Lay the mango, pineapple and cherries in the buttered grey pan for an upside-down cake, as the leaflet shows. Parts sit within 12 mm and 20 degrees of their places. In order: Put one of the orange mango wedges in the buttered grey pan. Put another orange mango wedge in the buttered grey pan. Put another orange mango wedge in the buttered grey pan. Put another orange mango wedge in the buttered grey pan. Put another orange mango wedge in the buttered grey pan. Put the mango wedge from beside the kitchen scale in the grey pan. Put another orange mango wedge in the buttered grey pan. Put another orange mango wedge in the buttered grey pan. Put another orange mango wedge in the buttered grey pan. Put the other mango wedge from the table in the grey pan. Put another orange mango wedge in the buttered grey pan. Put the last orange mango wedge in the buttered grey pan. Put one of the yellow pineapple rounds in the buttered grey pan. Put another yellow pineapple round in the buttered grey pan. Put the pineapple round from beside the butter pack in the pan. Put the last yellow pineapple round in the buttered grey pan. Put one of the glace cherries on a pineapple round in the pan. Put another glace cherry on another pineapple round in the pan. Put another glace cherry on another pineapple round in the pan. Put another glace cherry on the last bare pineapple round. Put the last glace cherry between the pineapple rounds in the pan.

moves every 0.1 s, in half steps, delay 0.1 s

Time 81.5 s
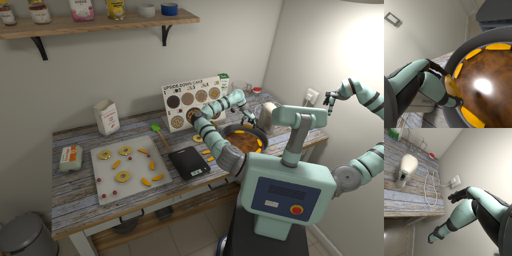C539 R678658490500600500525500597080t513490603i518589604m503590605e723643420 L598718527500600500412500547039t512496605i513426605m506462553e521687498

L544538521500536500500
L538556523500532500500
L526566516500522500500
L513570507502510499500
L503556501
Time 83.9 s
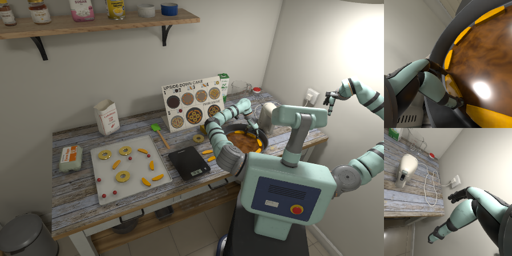C539 R679658490500600500525500597080t513490603i518589604m503590605e723643419 L607739531500600500426500567044t513499604i512422605m506462553e537699501

Lm500500505
Lm500500505
L499492498m500500505
L499476498
L498456496m500501503
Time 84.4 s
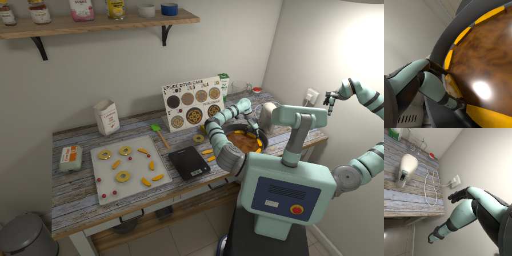C539 R679658490500600500525500597080t513490603i518589604m503590605e723643419 L607739531500600500426500567049t513503604i512419605m506463559e537699501

L493436490500494500500
L486422485500486500500
L476430479500476500500e455460491
L466446472500468500500
L460464473498466501500
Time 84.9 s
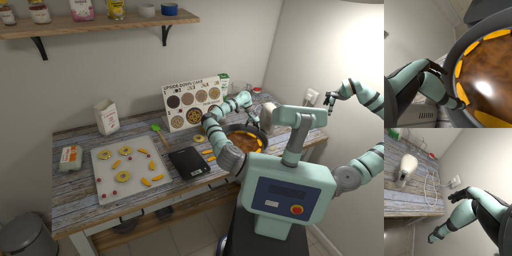C539 R679658490500600500525500597080t513490603i518589604m503590605e723643419 L603721528500600501417499556049t513503604i512419605m506464562e526688499

L458476479497464499500
L456484484499464498500
L454490489499464498500
L451492500498464501500
L448496513498466501500
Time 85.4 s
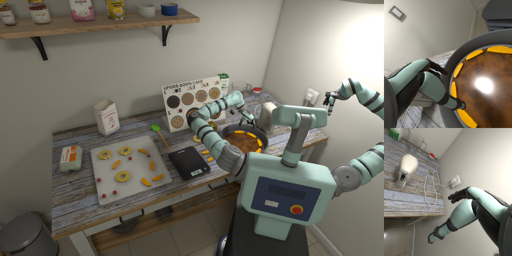C539 R678658490500600500525500597080t513490603i518589604m503590605e723643419 L591717524500600501403500525049t513503604i512419605m506464562e508684491

L444500530500468500500
L445504546500472500500
L456508547500480500500
L471510537500488500500
L487506518
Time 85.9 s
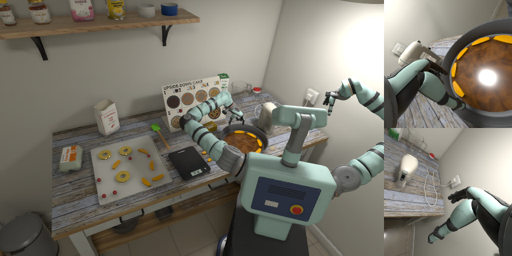C539 R678658490500600500525500597080t513490603i518589604m503590605e723643419 L577718534500600500400500499049t513503604i512419605m506464562e503684486

L496500504
hold
hold
hold
hold
